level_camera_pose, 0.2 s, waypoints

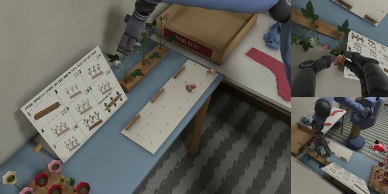R -87 913 997, -36 93 6, -29 -5 -96, 23, tips 0 -23 176, 15 21 177, -15 23 177. Base. Camera 1183, 0 78 62, 100 0 0
R478728499464593506471495404023t500500500i500500500m500500500 B500500500

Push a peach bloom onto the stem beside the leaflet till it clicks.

R478728499464593506471495404024t500499500i500502500m500502500
